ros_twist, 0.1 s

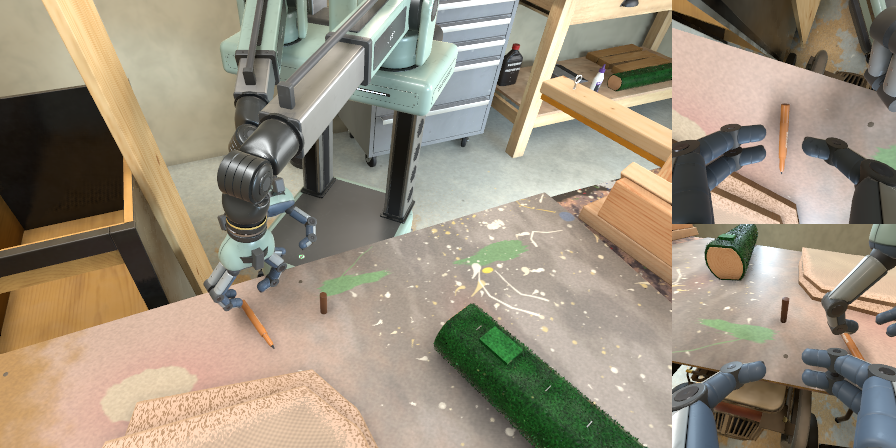R 611 186 43, 51 69 -52, 84 -53 13, 34, tips 0 -26 129, 12 25 130, -12 25 130. L 735 167 49, 12 -6 -99, -86 48 -14, 34, tips 0 26 130, 12 -25 130, -12 -25 130. Camera 1084 498 657, -65 -31 -69, -42 91 0

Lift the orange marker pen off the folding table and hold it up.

right_twist: {linear: {x: 0.000, y: 0.000, z: 0.000}, angular: {x: 0.00, y: 0.00, z: 0.00}}
right_gripper: {position: 0.034}
right_thumb: {thumb_x: 0.000, thumb_y: 0.000, thumb_z: 0.000}
right_index: {index_x: 0.000, index_y: 0.000, index_z: 0.000}
right_middle: {middle_x: 0.000, middle_y: 0.000, middle_z: 0.000}
left_twist: {linear: {x: 0.022, y: -0.001, z: -0.120}, angular: {x: 0.00, y: 0.00, z: 0.00}}
left_gripper: {position: 0.025}
left_thumb: {thumb_x: 0.000, thumb_y: -0.050, thumb_z: -0.020}
left_index: {index_x: 0.000, index_y: 0.058, index_z: -0.026}
left_middle: {middle_x: 0.000, middle_y: 0.058, middle_z: -0.026}
